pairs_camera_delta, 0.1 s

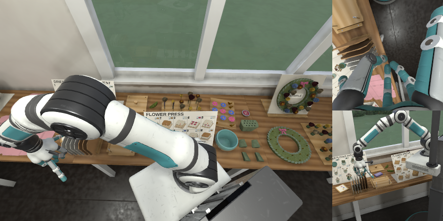R -502 221 680, 0 57 82, -94 27 -19, 11, tips 0 -14 147, 113 -37 129, 8 11 147, -8 11 147, -113 -37 129. Base. Camera 943, 0 -58 -82

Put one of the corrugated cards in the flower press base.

position x=+0 y=+0 z=+0 grip=+1 index index_x=+0 index_y=+0 index_z=+0 middle middle_x=+0 middle_y=+0 middle_z=+0 ring ring_x=+0 ring_y=+0 ring_z=+0 little little_x=+0 little_y=+0 little_z=+0 | base forward=+6 left=-17 turn_left=+0.6
